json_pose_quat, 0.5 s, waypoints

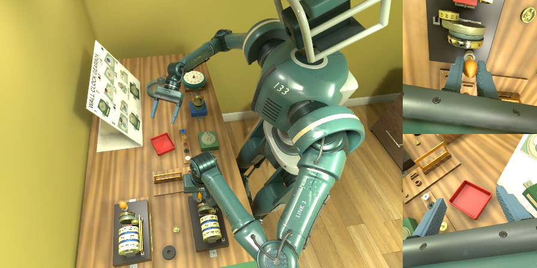R 456 -172 117, 40 72 -58, 87 -49 -1, 80. L 366 171 76, 4 -1 -100, 100 -7 4, 21. Base. Camera 448 543 912, -13 -60 -79, -98 19 2
{"right": {"position": [0.456, -0.172, 0.117], "rotation": [0.236, -0.767, -0.447, -0.396], "gripper": 0.080}, "left": {"position": [0.366, 0.171, 0.076], "rotation": [0.015, 0.733, 0.680, 0.011], "gripper": 0.021}, "base": [0.000, 0.000, 0.000]}

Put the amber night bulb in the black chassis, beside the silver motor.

{"left": {"position": [0.366, 0.172, 0.071], "rotation": [0.015, 0.731, 0.682, 0.012], "gripper": 0.018}}
